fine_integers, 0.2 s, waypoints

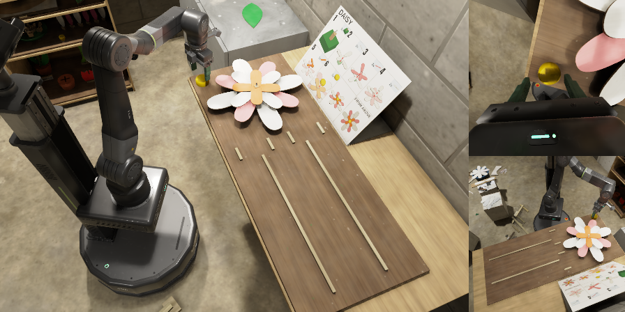R 271 421 881, 0 0 -100, 78 -62 0, 70. Base. Camera 541 -619 1873, -7 56 -83, 99 14 1
27057,42085,88117,28246,13676,-13,6994,0,0,0

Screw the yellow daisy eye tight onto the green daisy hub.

27420,41716,87666,28243,13671,-14,6993,-16,-11,-1
